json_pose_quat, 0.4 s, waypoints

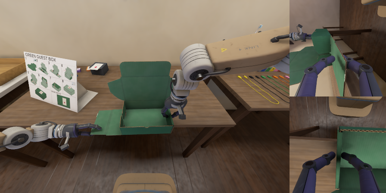R 402 -129 69, 9 1 -100, -3 100 0, 12, tips 0 -14 146, 0 15 146. L 356 245 6, 17 -95 -26, -4 25 -97, 11, tips 0 13 146, 0 -14 146. Base. Head 0 44. Camera 115 2 485, 72 0 -70, 0 -100 0
{"right": {"position": [0.402, -0.129, 0.069], "rotation": [0.043, -0.017, 0.999, 0.002], "gripper": 0.012, "thumb": [0.000, -0.014, 0.146], "index": [0.000, 0.015, 0.146]}, "left": {"position": [0.356, 0.245, 0.006], "rotation": [0.055, -0.070, 0.790, -0.607], "gripper": 0.011, "thumb": [0.000, 0.013, 0.146], "index": [0.000, -0.014, 0.146]}, "base": [0.000, 0.000, 0.000], "head": [0.002, 0.768]}

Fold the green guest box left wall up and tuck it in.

{"right": {"gripper": 0.000, "thumb": [0.000, -0.010, 0.146], "index": [0.000, 0.013, 0.147]}, "left": {"position": [0.358, 0.240, 0.034], "rotation": [0.050, -0.074, 0.838, -0.539], "gripper": 0.000, "thumb": [0.000, 0.005, 0.146], "index": [0.000, -0.006, 0.147]}}
